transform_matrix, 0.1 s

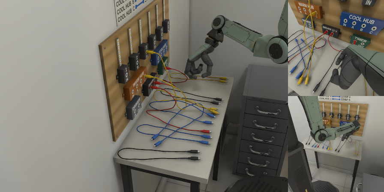R 458 20 95, -37 28 -88, 85 49 -20, 7, tips 22 38 128, 24 75 130, 8 52 89, -13 49 79. Base. Camera -223 1052 780, 61 -59 -53, -72 -69 -6
matrix: -0.378 0.847 -0.374 0.458 0.825 0.492 0.279 0.020 0.420 -0.204 -0.884 0.095; gripper: 0.007; thumb: 0.022 0.038 0.128; index: 0.024 0.075 0.130; middle: 0.008 0.052 0.089; ring: -0.013 0.049 0.079
base: 0.000 0.000 0.000

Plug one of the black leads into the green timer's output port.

matrix: -0.624 0.665 -0.410 0.435 0.646 0.734 0.208 0.013 0.440 -0.135 -0.888 0.084; thumb: 0.023 0.037 0.128
